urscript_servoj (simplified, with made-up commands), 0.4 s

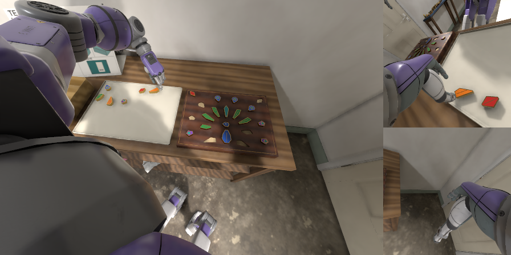R joints 120 93 -67 130 -100 84 -134, 401 -359 341, 1 0 -100, 99 -17 1, 96, tips 15 -12 123, 21 106 124, 4 106 125, -13 107 122. L joints 98 66 -98 51 133 -86 -125, 421 471 60, 0 0 -100, 17 98 0, 28, tips 14 -17 124, 15 -76 126, 7 -43 74, -10 -40 66. Torso joints 433. Base. Head 37 62. Camera 137 39 517, 38 29 -88, 61 -79 0
right: servoj([2.0869, 1.6314, -1.1769, 2.2696, -1.7450, 1.4740, -2.3401])
right: rq_move(0)
right: set_thumb([0.015, -0.012, 0.123])
right: set_index([0.021, 0.106, 0.124])
right: set_middle([0.004, 0.106, 0.125])
right: set_ring([-0.013, 0.107, 0.122])
left: servoj([1.7031, 1.1539, -1.7109, 0.8855, 2.3206, -1.5000, -2.1846])
left: rq_move(181)
left: set_thumb([0.014, -0.017, 0.124])
left: set_index([0.015, -0.076, 0.126])
left: set_middle([0.007, -0.043, 0.074])
left: set_ring([-0.010, -0.040, 0.066])
set_torso([0.433])
set_base([0.000, 0.000, 0.0000])
set_head([0.6521, 1.0785])

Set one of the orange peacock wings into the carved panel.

right: servoj([2.0864, 1.6309, -1.1777, 2.2692, -1.7456, 1.4736, -2.3401])
left: servoj([1.6427, 1.0939, -1.7069, 0.7253, 2.3333, -1.5504, -2.3158])
left: set_thumb([0.015, -0.016, 0.124])
left: set_ring([-0.010, -0.041, 0.066])
set_head([0.6503, 1.0771])
